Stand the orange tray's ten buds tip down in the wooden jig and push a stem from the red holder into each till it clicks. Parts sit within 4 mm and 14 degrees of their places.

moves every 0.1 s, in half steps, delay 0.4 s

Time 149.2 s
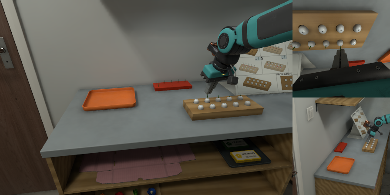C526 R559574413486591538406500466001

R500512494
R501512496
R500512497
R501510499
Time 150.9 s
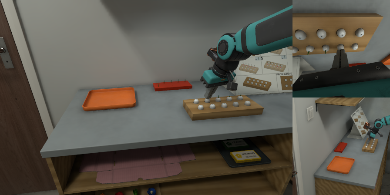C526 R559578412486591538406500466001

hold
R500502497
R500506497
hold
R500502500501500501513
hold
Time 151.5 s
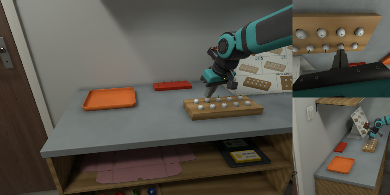C526 R559578412486591538406500466001

hold
hold
R501496499
R501486499
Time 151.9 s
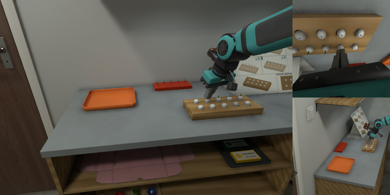C526 R559579412486591539406500466014

R497474500
R486454512
R471442530
R444444560500498500500
R422456586499496499500
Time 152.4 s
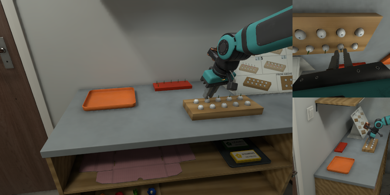C526 R559578412486591539406500466014

R405474603
R399488608500496500500
R398498608501496501500
R399506609501496501500
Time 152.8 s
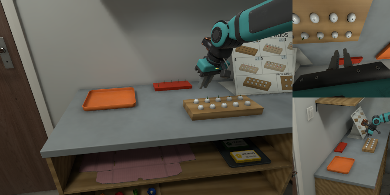C526 R550567422486591539406500465014

R401516608501496501500
R402524606501496501500
R409534598501496501500
R421542585501496501500
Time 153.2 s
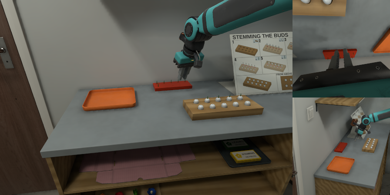C526 R534566439485591538407501463014

R446544559
R467536533
R488520511
hold
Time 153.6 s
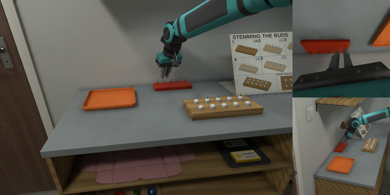C526 R517572458485592537408501461014

hold
hold
hold
hold
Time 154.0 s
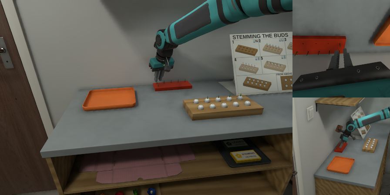C526 R511578465484591537408500460014

hold
R503498500
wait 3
R500500497
R500506497
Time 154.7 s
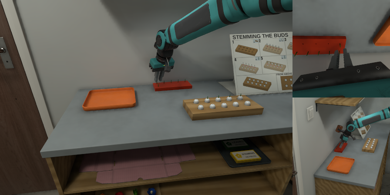C526 R511578465484591538408500460014

R500516497
R500524497
R500522497
R500514500
R501506499
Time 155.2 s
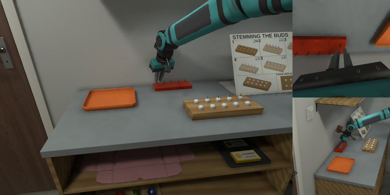C526 R511579465484591538408500460014

R501502499
hold
R501498499500500500486
hold
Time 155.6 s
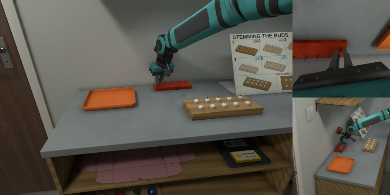C526 R511583465484591538408500460014

hold
hold
hold
hold
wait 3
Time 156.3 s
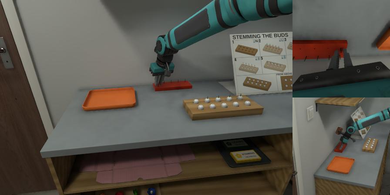C526 R511583465484591538408500460011

hold
R499490499
R500482497
R500474497
R503466497
R509452486
R523438469
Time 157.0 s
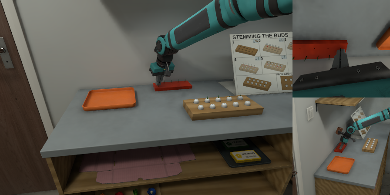C526 R511583465484591537408500460001

R543432437
R560438411
R572450394
R576462388
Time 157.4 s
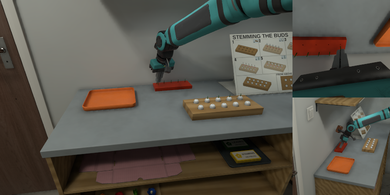C526 R511578464484591537408500460001

R579474385
R579484382
R579496382
R577506383
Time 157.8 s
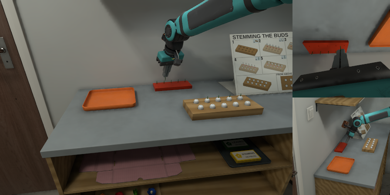C526 R521567450484591538408500460001

R571522394
R562534408
R542540440
R523536466
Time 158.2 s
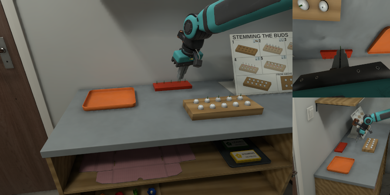C526 R535564429483591538408500460001

R508522488
hold
hold
hold
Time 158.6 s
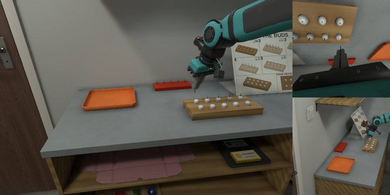C526 R546569412483591538408500460001

R502502496
R502506496
R502508496
R502510496
R500510497
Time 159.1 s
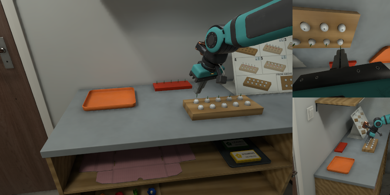C526 R547572411484591538408500460001

R500510497
R499510499
R499512499
R499512499
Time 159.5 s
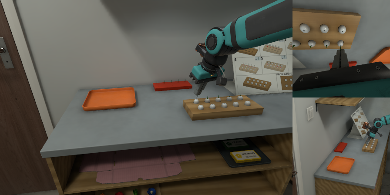C526 R548574411484591538408500460001

R499512499
R500512497
R501510499
R501508499
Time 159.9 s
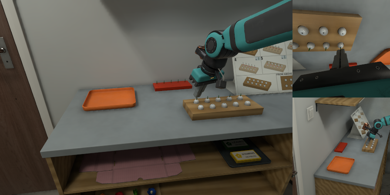C526 R547576410484591537408500460001

R501506499
hold
hold
R501500499
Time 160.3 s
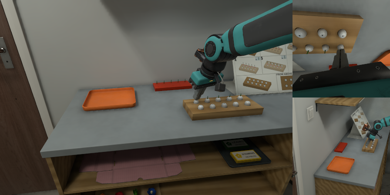C526 R547579410484591537408500460001

R501494499
R501490499
R500488497
R500490497
hold
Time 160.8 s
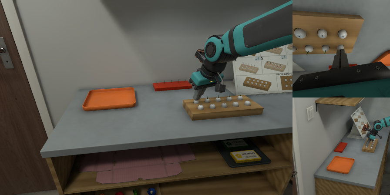C526 R547579411484591538408500460001

R500496500
hold
hold
hold
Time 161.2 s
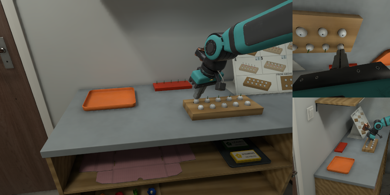C526 R547578410484591538408500460001

R500502497
R500506497
R501506499
R501502499500500500513
hold
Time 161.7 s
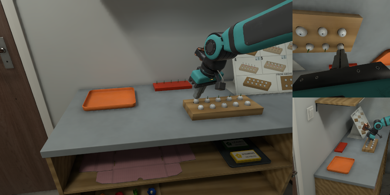C526 R547577411484591537408500460001

hold
hold
hold
R501486499
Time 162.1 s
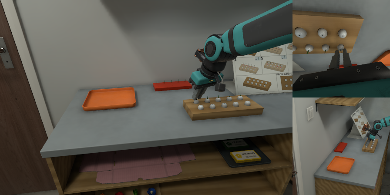C526 R547579411484591537408500460014

R501474501
R502454517501502501500
R502442541503508500500
R503444581504520502500
R505456613507530502500
R506474637509536503500
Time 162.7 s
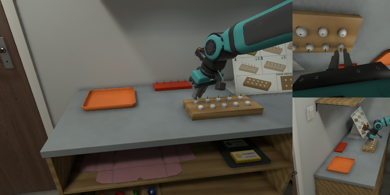C526 R547577411484591537408500460014

R507486644510540501500
R505498645510542500500
R506508645511542502500
R506516644511542501500
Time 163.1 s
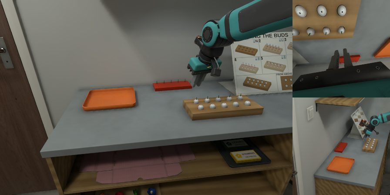C526 R548567426488590542404500472014

R508524642511540501500
R506534631510536497500
R506542614509530498500
R503542579506520499500
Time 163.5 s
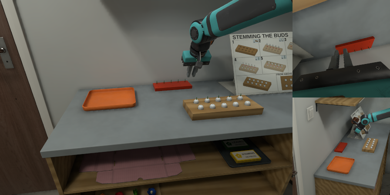C526 R549567450497588547400500494014

R502534545504510499500
R502518516
R500508504
hold
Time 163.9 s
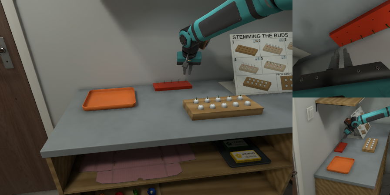C526 R550573474509586551402500517014

hold
hold
R500502498
R500506498
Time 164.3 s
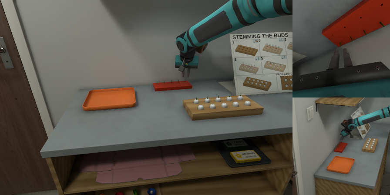C526 R550578480512585552402500522014

R498516500
R498522500
R498520500
R500514498
R500506498
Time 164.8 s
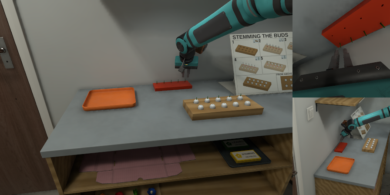C526 R550579480512585552402500522014

hold
hold
R500498498500500500486
hold
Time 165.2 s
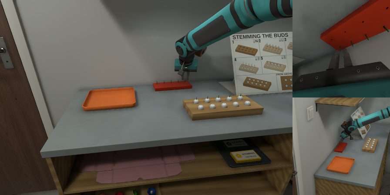C526 R550582480512585552402500522014

hold
hold
hold
hold
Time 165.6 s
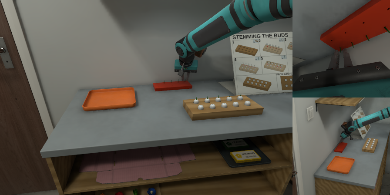C526 R550583480512585552402500522003

hold
hold
R498498498
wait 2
R498490498
R498484498
R498474498
R501466494
R508450483
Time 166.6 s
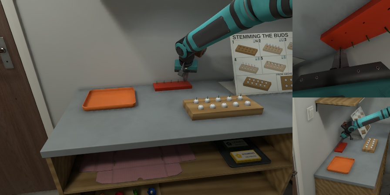C526 R550583480512585552402500522001

R520438466
R539432438
R554438412
R567446393
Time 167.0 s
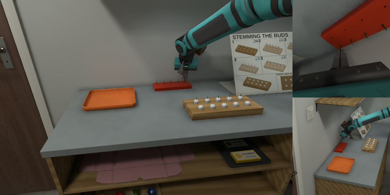C526 R549580480512585552402500522001

R570456385
R572468384
R572474382
R575482380
